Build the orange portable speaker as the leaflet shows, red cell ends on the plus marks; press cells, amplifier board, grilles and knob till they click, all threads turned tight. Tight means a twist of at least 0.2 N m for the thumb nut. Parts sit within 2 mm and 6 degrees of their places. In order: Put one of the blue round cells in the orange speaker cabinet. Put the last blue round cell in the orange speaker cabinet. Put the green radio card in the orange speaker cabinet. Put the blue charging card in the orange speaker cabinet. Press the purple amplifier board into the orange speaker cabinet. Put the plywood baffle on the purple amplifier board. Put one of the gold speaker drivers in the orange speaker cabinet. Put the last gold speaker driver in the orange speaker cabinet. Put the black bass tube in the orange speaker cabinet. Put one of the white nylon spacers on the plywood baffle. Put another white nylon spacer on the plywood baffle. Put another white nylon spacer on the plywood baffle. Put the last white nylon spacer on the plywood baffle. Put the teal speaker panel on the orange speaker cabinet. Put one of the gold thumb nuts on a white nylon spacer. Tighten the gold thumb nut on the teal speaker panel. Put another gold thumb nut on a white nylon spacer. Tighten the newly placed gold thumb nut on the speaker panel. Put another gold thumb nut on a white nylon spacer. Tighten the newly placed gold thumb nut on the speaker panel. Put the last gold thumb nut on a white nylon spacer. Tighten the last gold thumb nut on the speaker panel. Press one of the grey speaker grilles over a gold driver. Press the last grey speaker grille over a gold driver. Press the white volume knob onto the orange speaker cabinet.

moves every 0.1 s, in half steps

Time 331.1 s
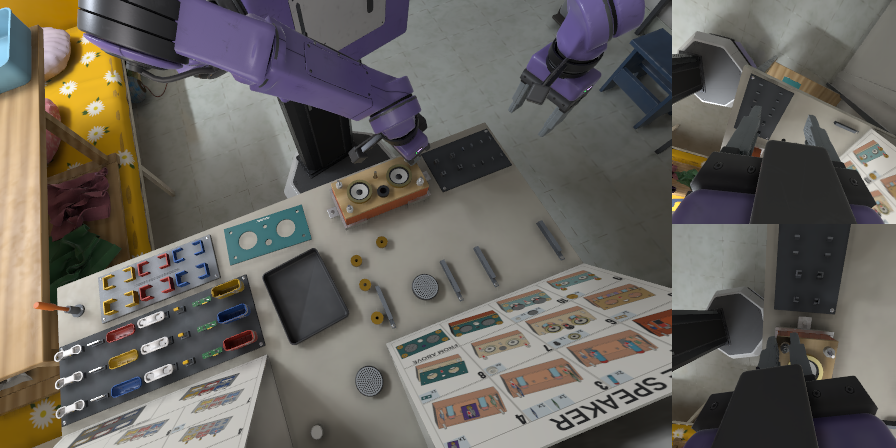C568 R524656349525595518559500419018e448549325 L579639354500600500559500419063e600569434

R486434491
R470424481500504500500
R450436468501526506500
R433460460502552511500
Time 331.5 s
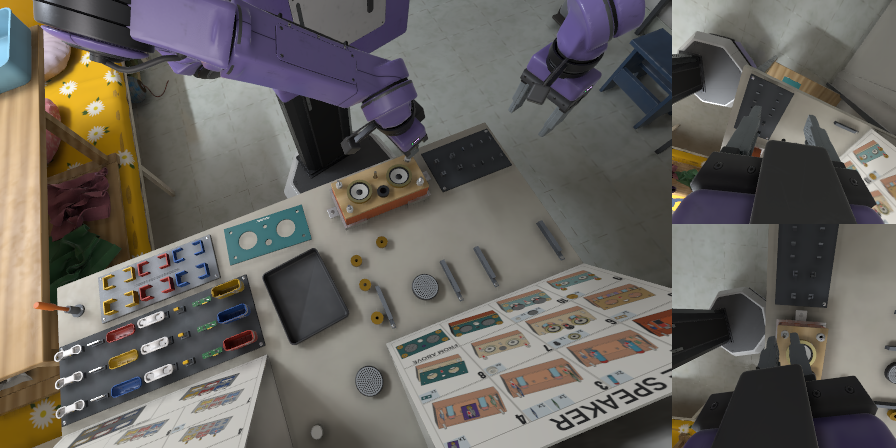C568 R520646346525595517556500417018e438545327 L579639354500600500559500419063e600569434

R414482447502570517500e432458548
R399496438502580519540e431460552
R387504429502582519540
R382506424502584519540
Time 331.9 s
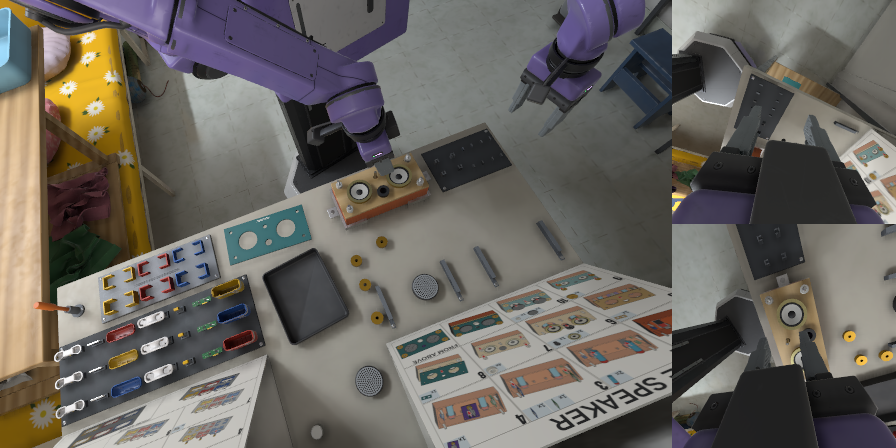C568 R506644337522597509520505402057e427539334 L579639354500600500559500419063e600569434

R378508423502584519522
R380508423502584519500
R378508425501584521500e433500526
R380508425503584521500e390546479
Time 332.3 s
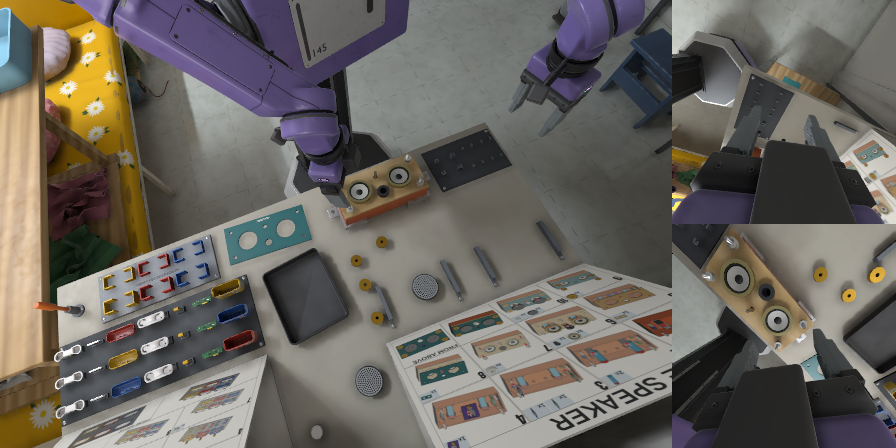C568 R488645326515599502475506403079e418535342 L579639354500600500559500419063e600569434

R381508428503590521500e357592445
R387510431501592523500e343632431
R395514441501584521500e339678432
R406516454502570517500e345730444
